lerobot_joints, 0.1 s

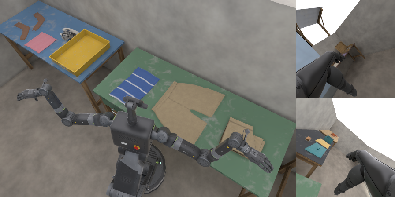R joints 147 107 -62 85 -7 -96 19, 1 -847 1153, -19 -49 -85, -31 -79 53, 96, tips 15 -12 123, 21 106 124, 4 106 125, -13 107 122, -28 104 102. L joints 147 107 -62 86 -5 -97 19, 7 843 1151, -19 49 -85, 30 -80 -52, 96, tips 15 12 123, 21 -106 124, 4 -106 125, -13 -107 122, -28 -104 102. Torso joints 173. Base. Camera -533 -391 2458, 51 22 -83, 31 -95 -6
{"right_j1.pos": 147.4, "right_j2.pos": 106.9, "right_j3.pos": -61.9, "right_j4.pos": 84.8, "right_j5.pos": -6.5, "right_j6.pos": -95.9, "right_j7.pos": 18.8, "right_grip.pos": 100, "right_thumb_x.pos": 15.0, "right_thumb_y.pos": -12.1, "right_thumb_z.pos": 123.1, "right_index_x.pos": 21.1, "right_index_y.pos": 105.7, "right_index_z.pos": 124.2, "right_middle_x.pos": 4.0, "right_middle_y.pos": 106.3, "right_middle_z.pos": 125.3, "right_ring_x.pos": -12.5, "right_ring_y.pos": 106.7, "right_ring_z.pos": 121.6, "right_little_x.pos": -28.1, "right_little_y.pos": 104.4, "right_little_z.pos": 102.2, "left_j1.pos": 146.8, "left_j2.pos": 107.5, "left_j3.pos": -62.1, "left_j4.pos": 86.1, "left_j5.pos": -5.0, "left_j6.pos": -96.9, "left_j7.pos": 18.8, "left_grip.pos": 100, "left_thumb_x.pos": 15.1, "left_thumb_y.pos": 12.0, "left_thumb_z.pos": 123.1, "left_index_x.pos": 21.1, "left_index_y.pos": -105.7, "left_index_z.pos": 124.2, "left_middle_x.pos": 4.0, "left_middle_y.pos": -106.2, "left_middle_z.pos": 125.3, "left_ring_x.pos": -12.5, "left_ring_y.pos": -106.9, "left_ring_z.pos": 121.6, "left_little_x.pos": -28.1, "left_little_y.pos": -104.4, "left_little_z.pos": 102.2, "t1.pos": 173.4, "forward.pos": 0.0, "left.pos": 0.0, "turn_left.pos": 0.0}

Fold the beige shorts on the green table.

{"right_j1.pos": 147.5, "right_j2.pos": 105.9, "right_j3.pos": -61.1, "right_j4.pos": 84.1, "right_j5.pos": -6.3, "right_j6.pos": -97.1, "right_j7.pos": 18.0, "right_grip.pos": 100, "right_thumb_x.pos": 14.9, "right_thumb_y.pos": -12.0, "right_thumb_z.pos": 123.1, "right_index_x.pos": 21.1, "right_index_y.pos": 105.6, "right_index_z.pos": 124.3, "right_middle_x.pos": 3.9, "right_middle_y.pos": 106.3, "right_middle_z.pos": 125.3, "right_ring_x.pos": -12.6, "right_ring_y.pos": 106.7, "right_ring_z.pos": 121.6, "right_little_x.pos": -28.2, "right_little_y.pos": 104.3, "right_little_z.pos": 102.2, "left_j1.pos": 147.6, "left_j2.pos": 108.3, "left_j3.pos": -62.4, "left_j4.pos": 89.9, "left_j5.pos": 0.7, "left_j6.pos": -100.1, "left_j7.pos": 15.9, "left_grip.pos": 100, "left_thumb_x.pos": 15.1, "left_thumb_y.pos": 12.0, "left_thumb_z.pos": 123.1, "left_index_x.pos": 21.1, "left_index_y.pos": -105.7, "left_index_z.pos": 124.2, "left_middle_x.pos": 4.0, "left_middle_y.pos": -106.2, "left_middle_z.pos": 125.3, "left_ring_x.pos": -12.5, "left_ring_y.pos": -106.9, "left_ring_z.pos": 121.6, "left_little_x.pos": -28.1, "left_little_y.pos": -104.4, "left_little_z.pos": 102.2, "t1.pos": 173.4, "forward.pos": 0.0, "left.pos": 0.0, "turn_left.pos": 0.0}
